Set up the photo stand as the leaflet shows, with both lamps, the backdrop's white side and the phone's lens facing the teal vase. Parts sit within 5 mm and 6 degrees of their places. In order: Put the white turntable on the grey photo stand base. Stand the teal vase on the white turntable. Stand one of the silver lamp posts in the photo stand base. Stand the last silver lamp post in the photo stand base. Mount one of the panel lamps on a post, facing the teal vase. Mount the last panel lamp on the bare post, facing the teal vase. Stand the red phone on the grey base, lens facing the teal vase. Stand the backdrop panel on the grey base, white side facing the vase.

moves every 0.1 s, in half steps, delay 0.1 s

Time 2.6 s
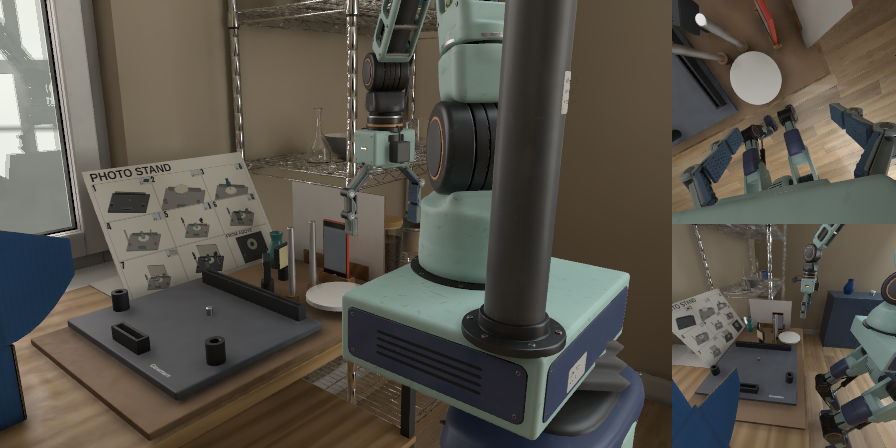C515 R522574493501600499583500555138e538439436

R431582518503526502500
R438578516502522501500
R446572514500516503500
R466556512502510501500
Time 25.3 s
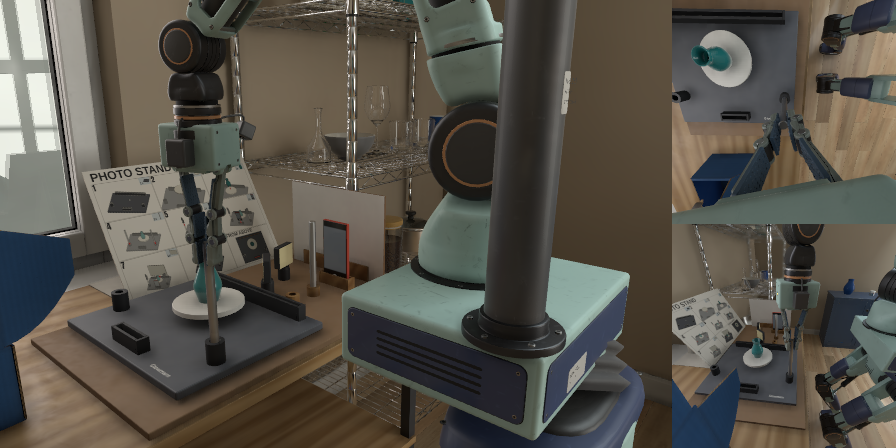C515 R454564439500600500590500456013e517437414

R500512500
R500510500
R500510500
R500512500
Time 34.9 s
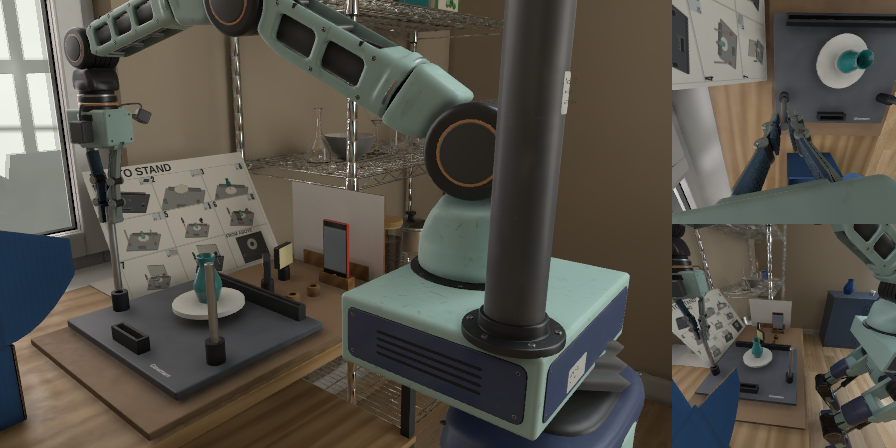C515 R399562489500600500590500456013e473478442

R500510500
R500510500
R500510500
R500512500
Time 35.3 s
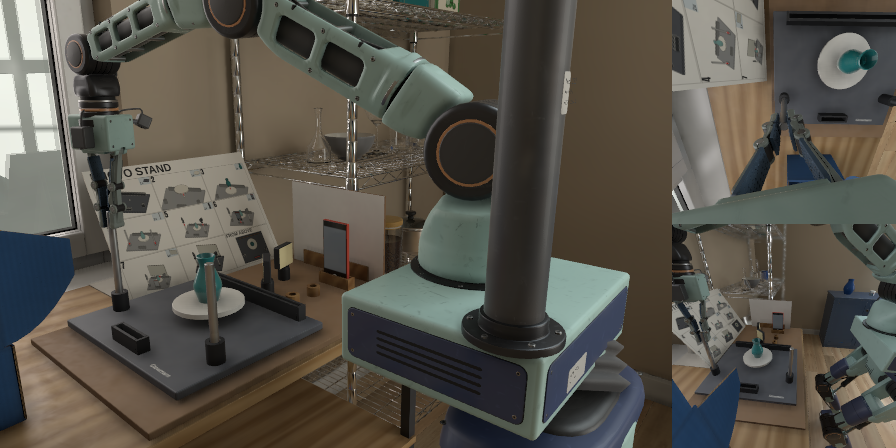C515 R399564489500600500590500456013e472479442

R500512500
R500510500
R500510500
R500510500
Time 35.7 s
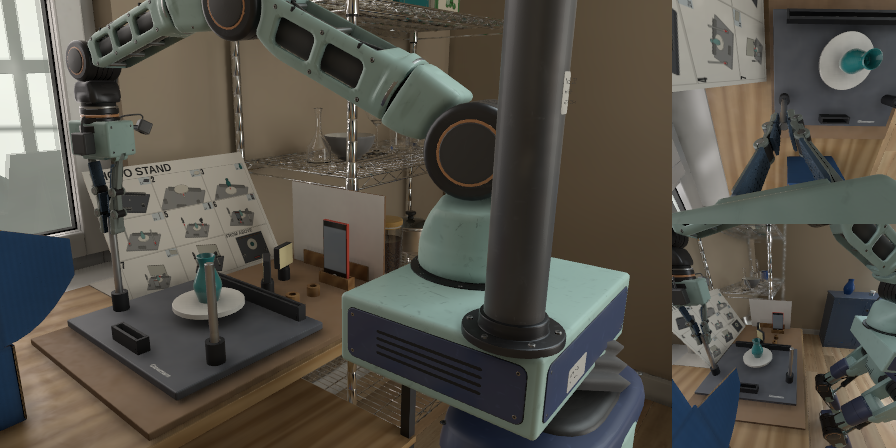C515 R399567489500600500590500456013e472480442

R500512500
R500512500
R500510500
R500510500
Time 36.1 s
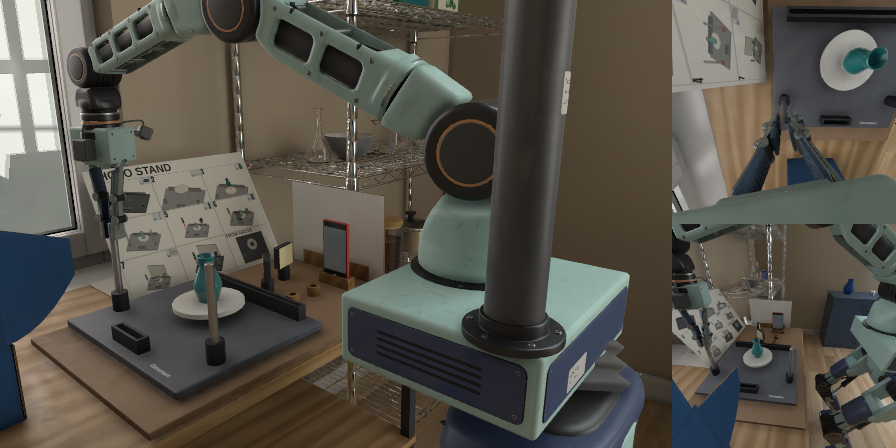C515 R399569489500600500590500456013e472480442

R500510500
R500512500
R500510500
R500510500
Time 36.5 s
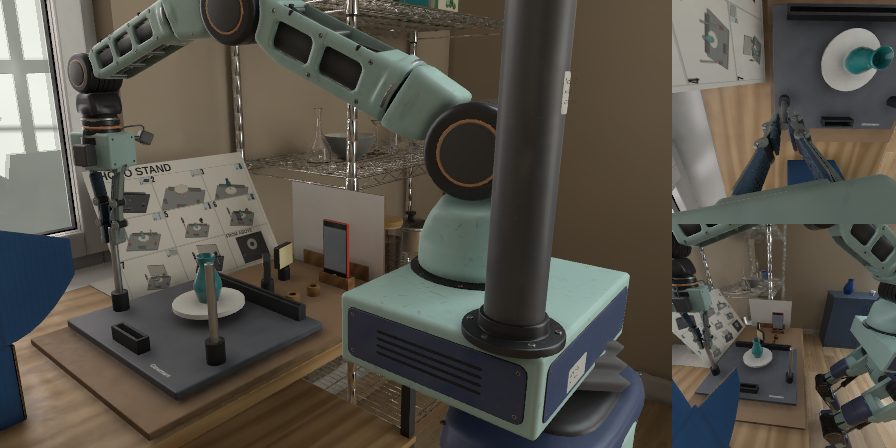C515 R399572489500600500590500456013e471481442

R500508500
hold
hold
R500500500
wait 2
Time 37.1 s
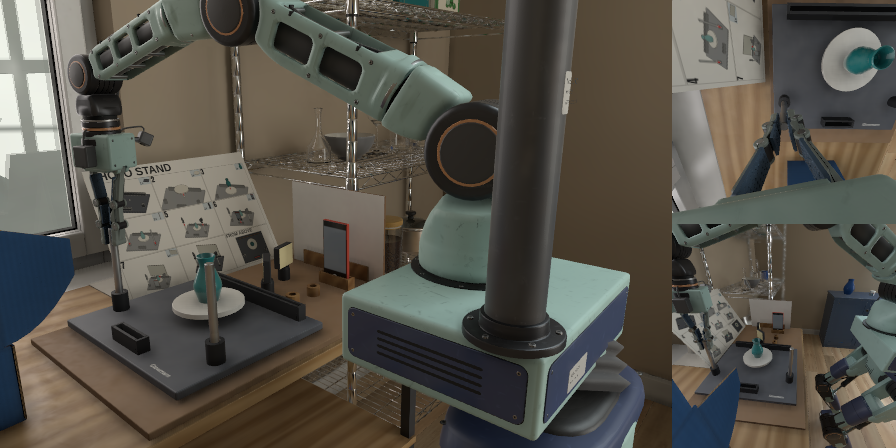C515 R399572489500600500590500456013e471481442

hold
R499502502500500500525
hold
hold
R500498500
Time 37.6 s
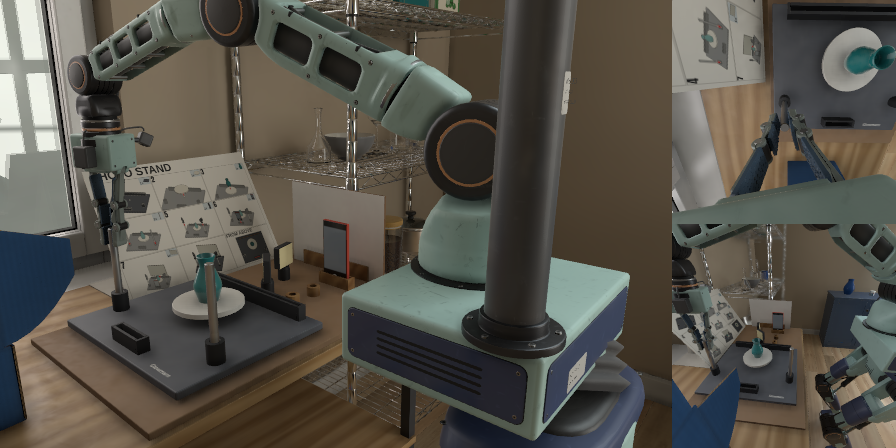C515 R399572489500600500590500456023e471482443

hold
hold
hold
hold
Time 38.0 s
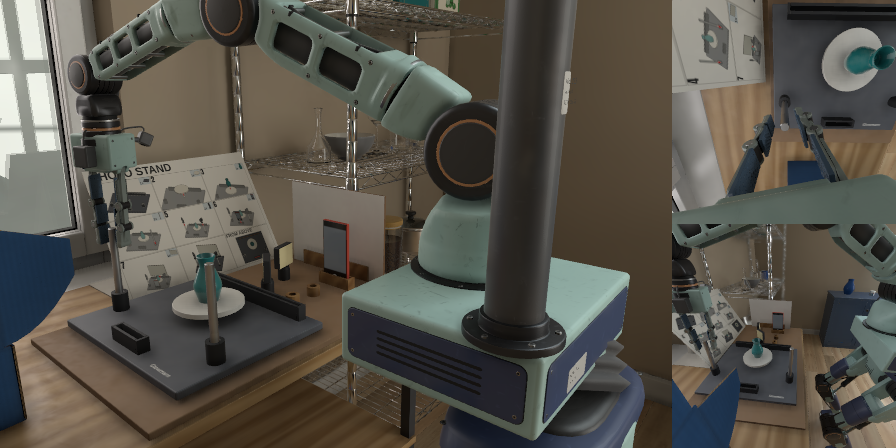C515 R399572489500600500590500456038e471482443

hold
hold
hold
hold
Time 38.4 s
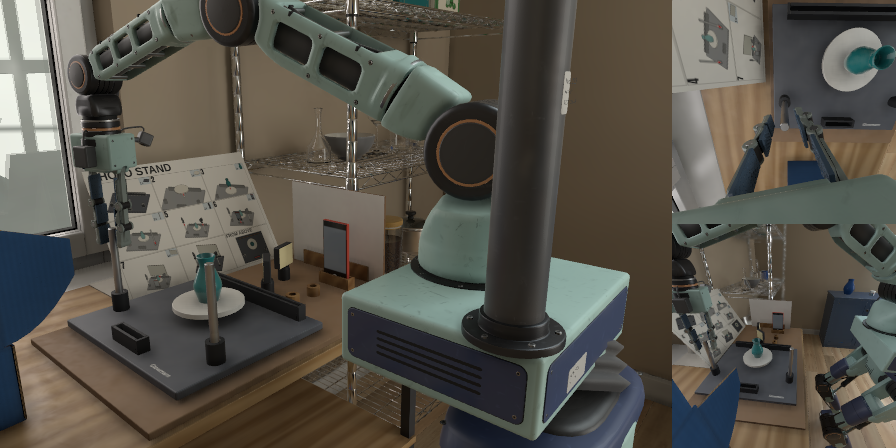C515 R399572489500600500590500456038e471482442

R501488498
R503470500
R509446504
R519434515
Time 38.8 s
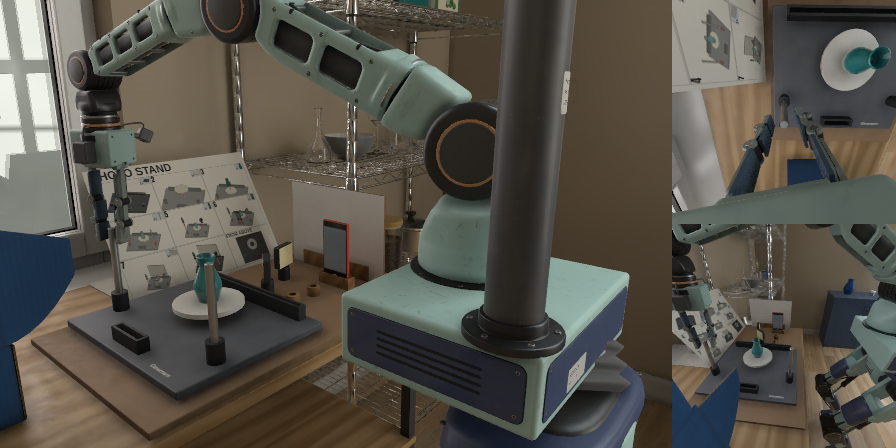C515 R399569489500600500590500456038e472480442

R549454538
R579490555
R593516566
R592526565
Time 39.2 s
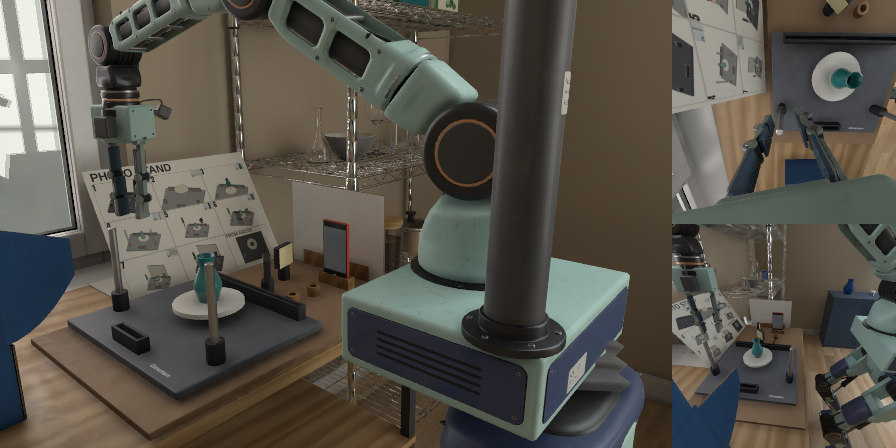C515 R410560497500600500590500456038e478472444

R590530563
R590530563498502499500
R590530563
R592532565501502498503
